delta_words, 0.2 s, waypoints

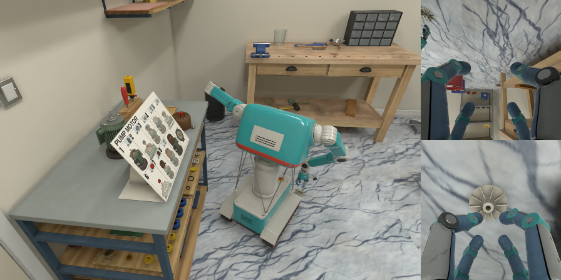R 689 1430 1437, -2 100 0, -99 -1 -12, 34, tips 0 -23 123, 24 0 123, 0 24 123, -24 0 123. L 367 1051 1772, 70 71 9, -59 50 64, 70, tips 0 42 123, 42 0 123, 0 -41 123, -42 0 123. Base. Camera 1528, -2 56 83, 100 3 0

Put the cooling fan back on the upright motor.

R right 2 down 16 away 3 tipaway 0 open 1t500500500i500500500m500500500r500500500 L right 0 open 1t500500500i500500500m500500500r500500500 B500500500
